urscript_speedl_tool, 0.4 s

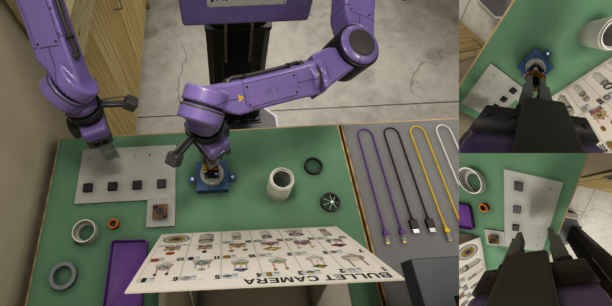R -283 675 376, 0 100 0, -41 0 91, 50. L -45 680 340, 1 100 0, 62 0 -79, 13. Base. Camera 796, 0 89 46, 100 0 0

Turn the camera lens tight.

speedl(in_tool([0.000, 0.000, 0.000, 0.00, 0.00, 0.00]), a=5) # right
rq_move(119) # right
speedl(in_tool([-0.001, 0.001, 0.001, -0.01, 0.00, 0.86]), a=5) # left
rq_move(229) # left
set_base([0.000, 0.000, 0.000])
